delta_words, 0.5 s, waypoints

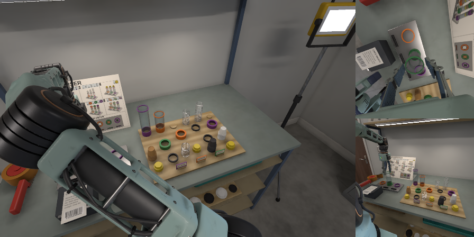R -379 518 474, -1 100 0, -30 0 95, 67. Base. Camera 692, 0 65 76, 100 0 0

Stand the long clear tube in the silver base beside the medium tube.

R right 7 up 41 away 5 ccw 1 tipright 1 close 4 B500500500
